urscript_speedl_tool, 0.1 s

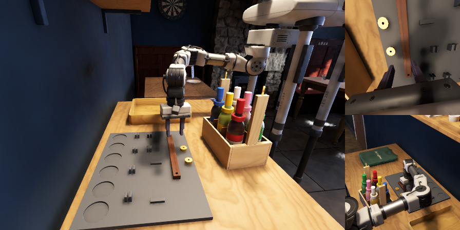R 16 347 616, 0 100 1, -98 1 -22, 44. Base. Camera 427, 1 40 92, 100 -2 0

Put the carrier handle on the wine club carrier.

speedl(in_tool([0.001, 0.031, 0.042, -0.03, 0.06, 0.28]), a=5)
rq_move(154)
set_base([0.000, 0.000, 0.00])
